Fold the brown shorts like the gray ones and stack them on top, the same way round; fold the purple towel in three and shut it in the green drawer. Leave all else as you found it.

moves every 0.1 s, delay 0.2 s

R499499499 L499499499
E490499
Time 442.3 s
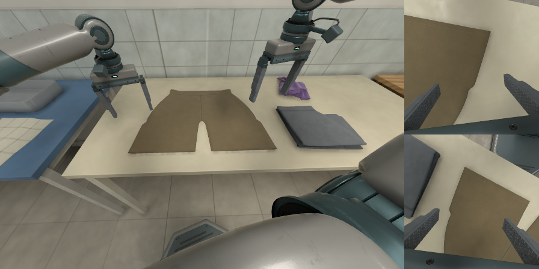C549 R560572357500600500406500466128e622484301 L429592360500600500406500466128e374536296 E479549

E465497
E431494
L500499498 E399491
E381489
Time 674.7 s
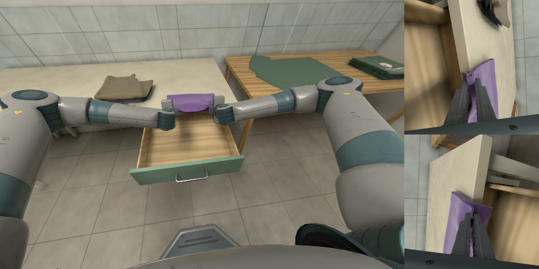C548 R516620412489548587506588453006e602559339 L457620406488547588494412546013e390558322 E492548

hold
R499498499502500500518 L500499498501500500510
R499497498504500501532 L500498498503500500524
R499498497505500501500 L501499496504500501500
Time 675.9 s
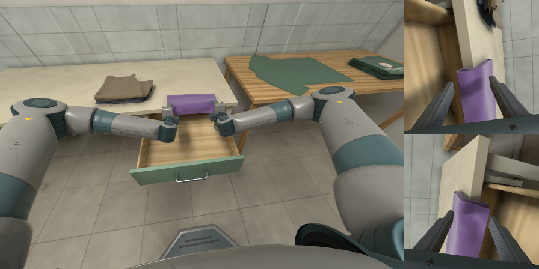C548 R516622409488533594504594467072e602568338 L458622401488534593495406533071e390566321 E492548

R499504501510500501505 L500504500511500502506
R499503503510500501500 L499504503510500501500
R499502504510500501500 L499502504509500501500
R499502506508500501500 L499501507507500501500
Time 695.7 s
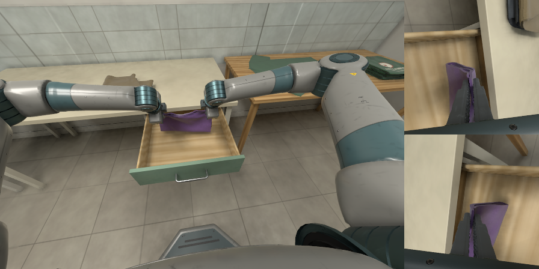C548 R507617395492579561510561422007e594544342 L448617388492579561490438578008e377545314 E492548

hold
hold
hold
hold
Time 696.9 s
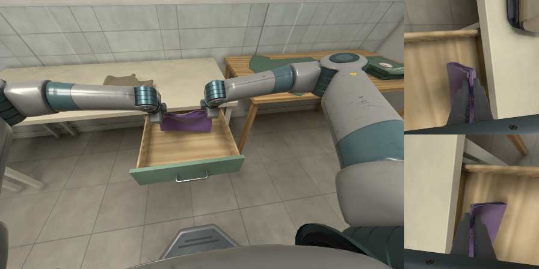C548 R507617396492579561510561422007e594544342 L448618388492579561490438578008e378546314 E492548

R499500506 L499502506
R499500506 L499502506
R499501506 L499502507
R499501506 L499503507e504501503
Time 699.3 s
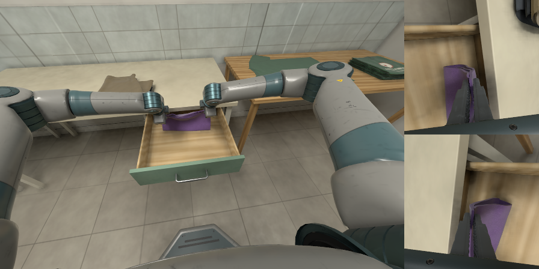C548 R506625405492579561510562422007e591549343 L447630399492579561490438578008e382554317 E492548

R503503483e503503499 L503503482
R503503482 L502502483
R502504483 L502504483
R502504484 L502504484
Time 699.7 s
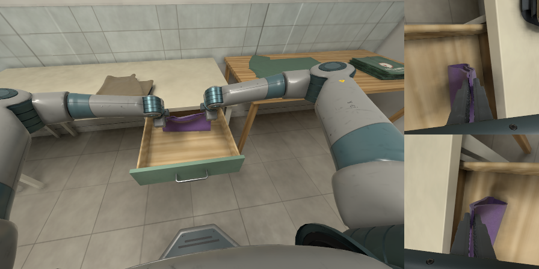C548 R507627400492579561510562422007e592550343 L447631394492579561490438578008e380554316 E492548

R501504486499500500500 L502505485499500500500
R502505486 L502505485e500500500
R502505486 L502505486e500500500
R502506486499500499500e501504501 L502505486499500500500e500502500
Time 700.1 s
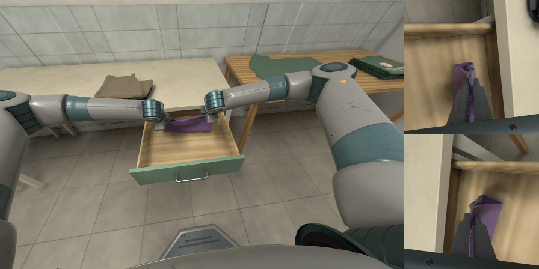C548 R507628396492579561510561422007e593551343 L448633390492579561490439578008e379555315 E492548

R502506486e501504500 L502505486
R502506487e500505501 L502506486498500500500
R502507487499500500500e501505500 L502506487
R502507487 L502505487
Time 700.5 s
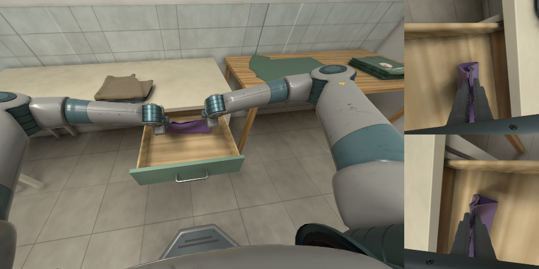C548 R508630392492579560510561421007e594552343 L448635386492579560490439579008e379556315 E492548

R502507487498500500500 L502505488499500499500
R502507487 L502505488
R502507487 L502506489498500499500
R502508488499500500500 L502506489498500500500
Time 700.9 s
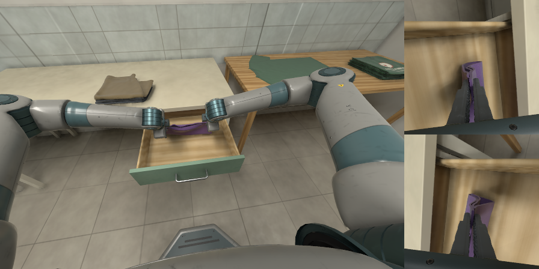C548 R508633388492580559510560420007e594554342 L449637382492580560489440579008e378557315 E492548

R502508488499500500500 L501506490
R502508488 L501506490
R501508488498500499500 L501506491499500500500
R501508489 L501506491
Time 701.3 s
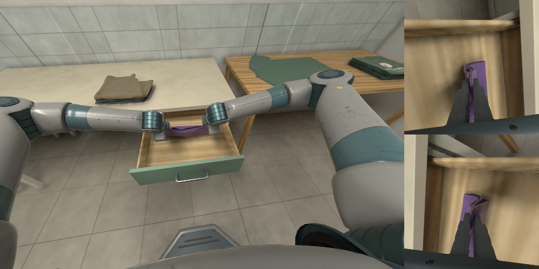C548 R509636384492581558510559420007e595555342 L449639379492581558490441580008e378559314 E492548

R501508490 L501506491498500500500
R501509491499500500500 L501506491
R501508491 L501506491
R501508492499500500500 L501506492
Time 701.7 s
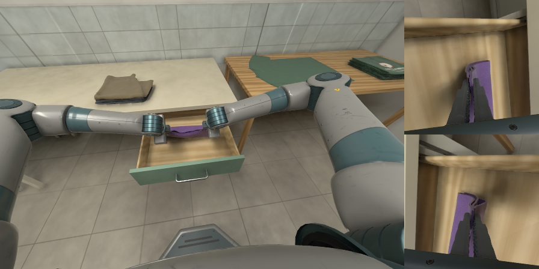C548 R509639381493582557511558419007e595557342 L450642377492581558489442581008e378560314 E492548

R501508492 L501506492498500500500
R501509493498500500500 L501506493
R501509493 L501506493498500499500
R501508493498500500500 L502506493
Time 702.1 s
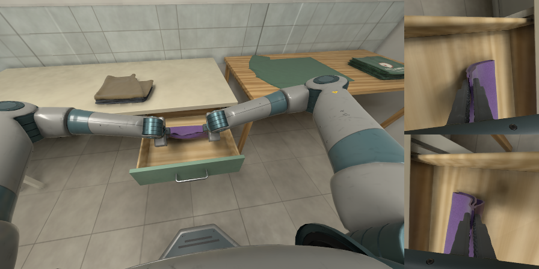C548 R509642379493582557511557419007e595560342 L450644374492582556490443582008e378562314 E492548

R501508493 L501506493
R501508494 L501506493498500500500
R501508494499500500500 L501506493
R501508495498500500500 L501506494
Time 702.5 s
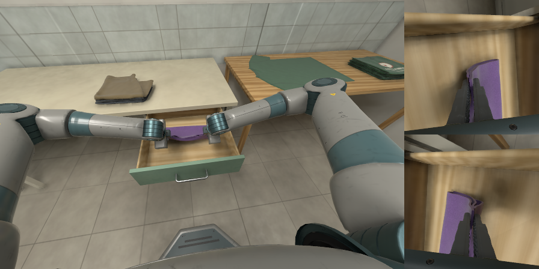C548 R509644377492583555511556418007e595561342 L450646372493583556489444582008e377563314 E492548

R501508495 L501506494e502502501
R501508496 L501506494499500500500
R501507496499500499500 L501506495498500499500
R501507496 L501506495
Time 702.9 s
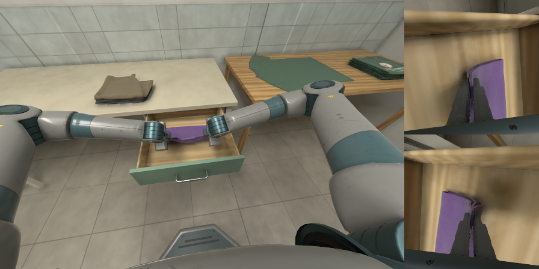C548 R510648376492584554511554417007e595563342 L450648371493583555489445583008e378564314 E492548

R500507496499500500500 L500505495
R500507496499500500500 L500505495499500500500
R500506496e497501501 L500504495
R501506497499500500500 L501504496499500500500
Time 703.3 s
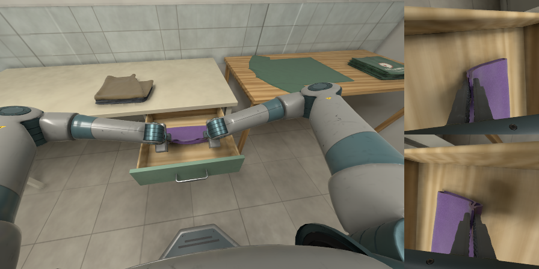C548 R510650375493584553511554416007e595565342 L451651369493584553489446584008e378565314 E492548

L501503497
hold
hold
hold
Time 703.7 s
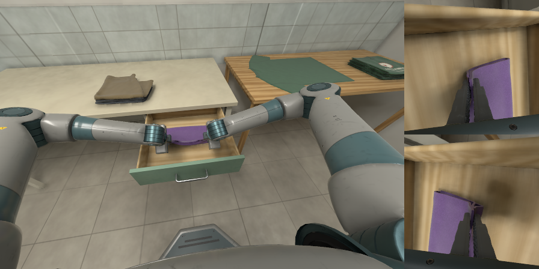C548 R510652375493585553511553416007e594565342 L451652369493585553489447584008e378566314 E492548

R500500497499500499500 L500500497499500500500
R500501496498500499500 L500501496498500500500
R500502494497500499500 L500502494497500500500
R501502493496500500500 L500502494496500500500
R501503492496500500500 L501502493496500500500
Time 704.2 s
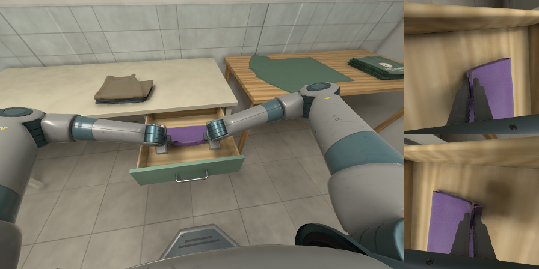C548 R510652374493586551511552415007e594565342 L451652368493585552489448585008e378566314 E492548

R501503492496500499500 L501502493495500499500
R501503493496500499500 L501502493
R500503494 L500502494496499499500
hold
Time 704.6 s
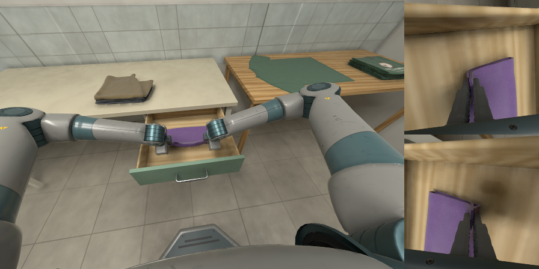C548 R510653372494588548512548413008e594565342 L451653366494588548489452587008e378566314 E492548

hold
hold
hold
R501499497499500500517 L501497498501501500517
R501497496499500500540 L501495497501501500540
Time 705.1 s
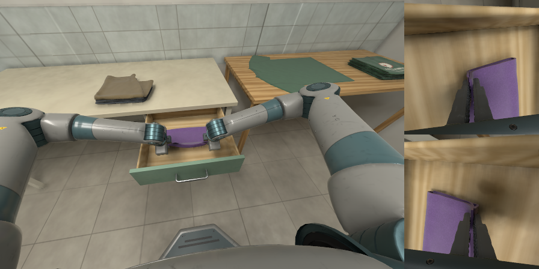C548 R510653371494588547512547413008e594565342 L451654365494589546488454588008e378566314 E492548

R501494496499500500500 L501492496
R501490496499500500522 L501490496500500500530
R501489496 L501488496499500500500
R500487497499500500511 L501487496499500500511
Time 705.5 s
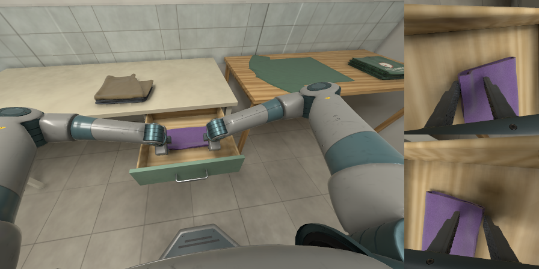C548 R510653370494589546512546412062e594564342 L451652364494588547489453587062e377565314 E492548

R500486498499500500500 L501486497499500500500
R500485498 L500486497499500500500e500489501
R501485498499500499500 L500485497e500488501
R501485498499500499504 L500485497499500500503
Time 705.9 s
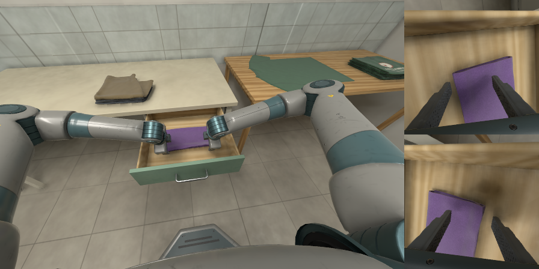C548 R510649369494589545512545412081e595561342 L452649364494589546489454588081e377562314 E492548

R500484498 L500484497
R500484498499500500500 L500485497499500500500
R500484498 L500484498
R501485498499500500503 L500485498499500500503
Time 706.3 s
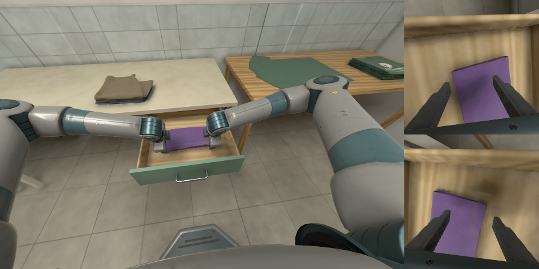C548 R511644369494590544512544411085e595558342 L451644363494589545488455588084e376559314 E492548

R501485499 L500485498
R501486499 L500486498
R501487499 L500487498
R501488499 L500487499
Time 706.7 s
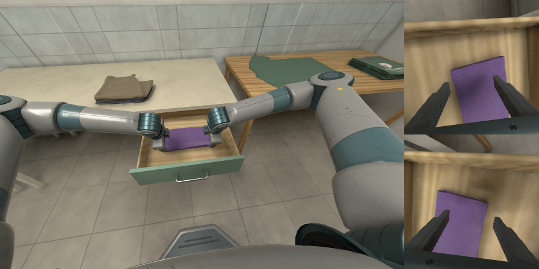C548 R511640369494590543512544411088e596555342 L451640362494590544489455589087e376556313 E492548

R501489499 L500489499
R500490500500500500503 L500490499499500500503
R500493499
hold
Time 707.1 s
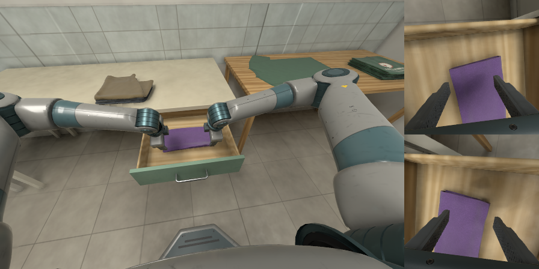C548 R511636369494590543512543411089e597553342 L451636362494590544488456589087e376554313 E492548

hold
hold
hold
hold
R500491499499500500494 L500495499
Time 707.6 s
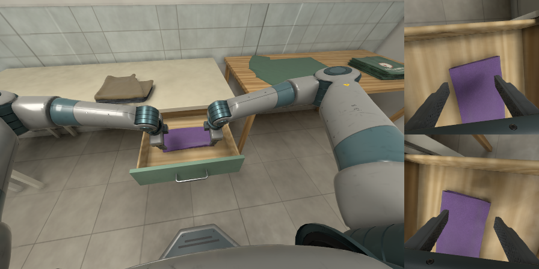C548 R511635369494590543512543411091e597552342 L451635362494590543489456589090e375553313 E492548

R499482498499500500488e498487500 L500491499
R498474497499500500500e498479500 L499487498
R497470495499500500493e497479500 L499486498
R496469493498500500500e498479499 L499485498
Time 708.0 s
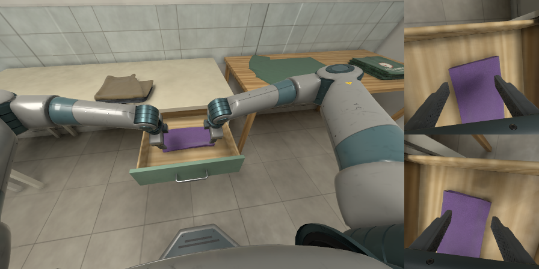C548 R511630368494591542512542410072e597549342 L451632362494590543489456589090e375552313 E492548

R495469491498500500492 L499484498e500490499
R495471489498500500500 L499483498e498488498
R494473488498500500493 L499480498
R493479485498500499500 L498481497
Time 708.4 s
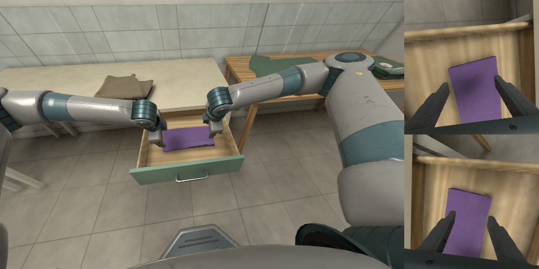C548 R509621366494591540512541409064e596541341 L451628362494590543489456589090e375548312 E492548

R492485482497500499495 L498481497
R491490478 L497481497499500500500
R490493473497500500494 L497481496
R489494466497500500500 L497480496
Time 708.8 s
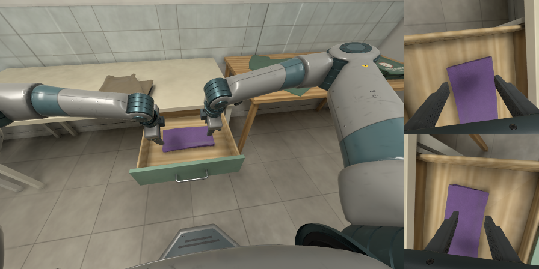C548 R507615360495592538512538408046e593538342 L450621361494590543488457589090e374544311 E492548

R488495461497500500495 L497480495
R487496457497500499500 L496481495
R486497455497500499495 L495481495499500500500
R486498455497500499500 L494482495
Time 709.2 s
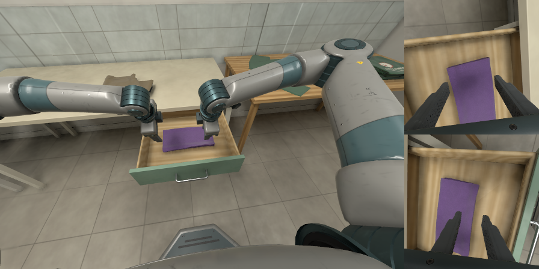C548 R502614348495594535512535407036e588536343 L449615360494590543489457590090e372540310 E492548

R486499455497500500500 L493483495
R487501456 L492483494499500500500
R487503455499500500496 L491483494
R487506455 L489483493499500500500
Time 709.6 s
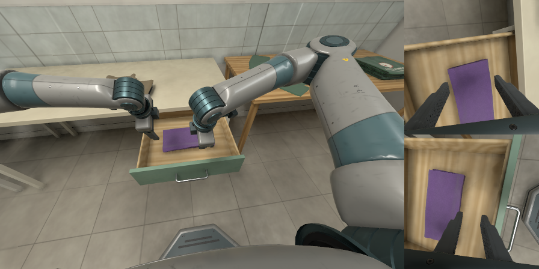C548 R498614334495594533512533406032e578535346 L447610359495591542489458590090e370537307 E492548

R487508456 L488484492498500500500
R488511459e458505504 L487485492
R489512464 L487486491
R491514471 L486486491499500500500
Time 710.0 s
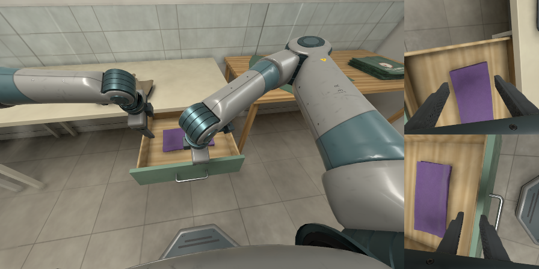C548 R494616322496594533512533406032e565536348 L443606357495591540489459591090e367534304 E492548

R493516477500500500497 L486487491
R495519483502500500500 L486488492e488493486
R496522486503500501500 L487489492499500500500
R496525489504500501500 L487490491
